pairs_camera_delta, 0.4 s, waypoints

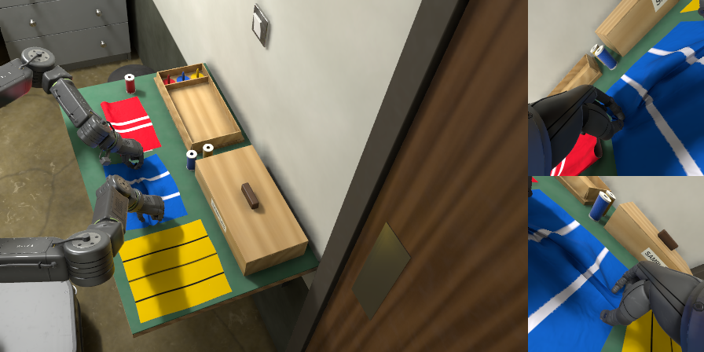R -323 117 1564, -11 62 78, 91 -25 33, 21, tips 12 11 104, 14 54 103, 5 36 60, -8 33 54, -18 33 49. L -402 -30 1671, -11 62 78, -91 26 -33, 0, tips 12 -36 102, 20 -42 103, 5 -38 53, -9 -36 47, -18 -35 43. Base. Camera 1335, 11 -62 -78

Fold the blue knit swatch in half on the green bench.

R: position x=+2 y=+2 z=+3 rotation rx=+0.0 ry=+0.2 rz=-0.1 grip=-21 thumb thumb_x=+2 thumb_y=+27 thumb_z=-5 index index_x=+2 index_y=-15 index_z=-4 middle middle_x=+0 middle_y=+0 middle_z=-4 ring ring_x=+0 ring_y=+0 ring_z=-3 little little_x=+1 little_y=+0 little_z=-3 | L: position x=+0 y=+1 z=+3 rotation rx=+0.5 ry=+0.0 rz=+0.1 thumb thumb_x=+3 thumb_y=-13 thumb_z=-5 index index_x=-3 index_y=+12 index_z=-6 middle middle_x=+0 middle_y=+0 middle_z=+0 ring ring_x=+0 ring_y=+0 ring_z=+0 little little_x=+0 little_y=+0 little_z=+0 | base forward=+0 left=+0 turn_left=+0.0
